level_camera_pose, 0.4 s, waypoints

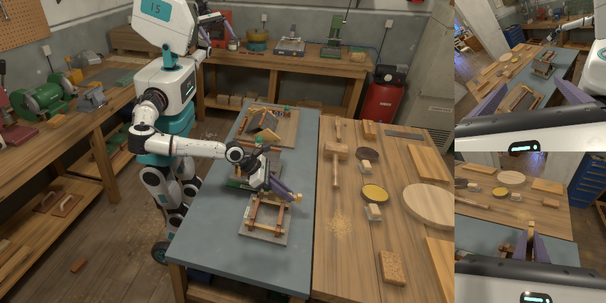R 223 713 722, 76 64 -12, -16 0 -99, 15. L -26 396 1529, 45 51 -74, -88 12 -46, 128. Base. Camera 881, 0 59 81, 100 -1 0
R556678431576564488484500401015 L493599632545551426412512454128 B500500500

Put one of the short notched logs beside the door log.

R556678431576564488484500401000 L493599632545550426412512454128 B500500461
